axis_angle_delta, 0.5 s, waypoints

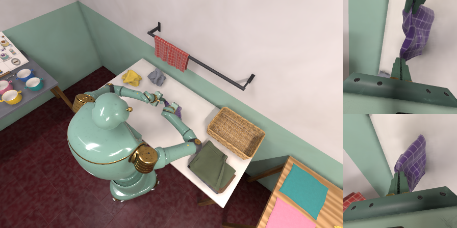R 544 -60 178, 70 17 -69, -70 0 -71, 3. L 542 64 175, 69 -17 -70, -71 1 -70, 2. Base. Camera -70 -443 1288, 43 29 -86, 64 -77 6

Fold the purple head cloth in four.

right position: 0.0 0.0 0.0; rotation: 0.61 -0.78 -0.17 0.1; gripper: 0.4
left position: 0.0 0.0 0.0; gripper: 0.3
base: -7.0 -9.1 0.0
